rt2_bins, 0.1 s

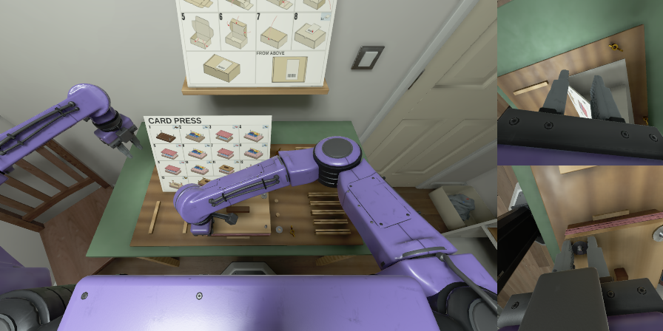R 286 130 75, 0 0 -100, 100 1 0, 23. L 520 404 181, 0 0 -100, 87 -50 0, 34. Base. Head 0 57. Camera 120 0 704, 54 0 -84, 0 -100 0

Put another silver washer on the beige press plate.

0 128 128 128 128 128 128 152 128 128 128 128 128 128 164 128 128 128 128 128
